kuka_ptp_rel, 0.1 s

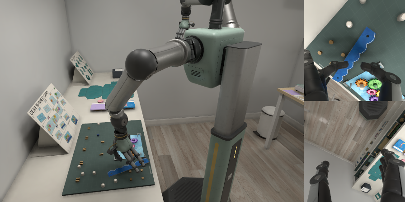R joints -33 147 29 79 -81 48 24, 556 -404 488, 0 0 -100, 0 100 0, 126, tips 0 -75 145, 23 74 147, 0 74 147, -23 74 147. L joints 70 112 -121 117 -45 -13 -81, 130 539 47, -7 -1 -100, 98 20 -7, 26, tips 0 23 129, 23 -103 129, 0 -21 131, -23 -101 130. Torso joints 832. Base. Camera -521 987 744, 65 -63 -42, -69 -72 1

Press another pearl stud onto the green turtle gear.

L: PTP_REL {A1 -0.24, A2 0.84, A3 -0.26, A4 -2.75, A5 0.77, A6 1.94, A7 -0.15}
L: GRIP(26.7)
